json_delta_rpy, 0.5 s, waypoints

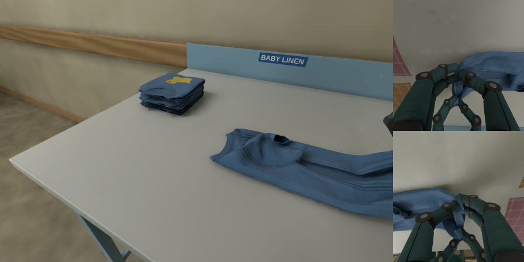R 490 -264 863, -9 0 -100, -25 -97 2, 0, tips 0 -6 142, 12 7 145, -12 7 145. L 395 -241 865, 16 -4 -99, 24 97 0, 0, tips 0 7 143, 12 -8 145, -12 -6 145. Base. Head 14 35. Camera 193 22 1055, 79 20 -58, 25 -97 0

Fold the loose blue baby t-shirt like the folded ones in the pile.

{"right": {"position": {"x": 7.9, "y": 34.2, "z": 45.6}, "rotation": {"roll": 4.1, "pitch": -1.1, "yaw": 0.0}, "thumb": {"thumb_x": 0.0, "thumb_y": 13.9, "thumb_z": -7.2}, "index": {"index_x": 0.0, "index_y": -12.9, "index_z": -6.1}, "middle": {"middle_x": 0.0, "middle_y": -12.6, "middle_z": -5.6}}, "left": {"position": {"x": 7.8, "y": 34.2, "z": 45.3}, "rotation": {"roll": -0.8, "pitch": 0.5, "yaw": 0.0}, "thumb": {"thumb_x": 0.0, "thumb_y": -15.0, "thumb_z": -8.0}, "index": {"index_x": 0.0, "index_y": 14.0, "index_z": -6.0}, "middle": {"middle_x": 0.0, "middle_y": 11.5, "middle_z": -5.2}}, "base": {"forward": 0.1, "left": 0.0, "turn_left": 0.0}}
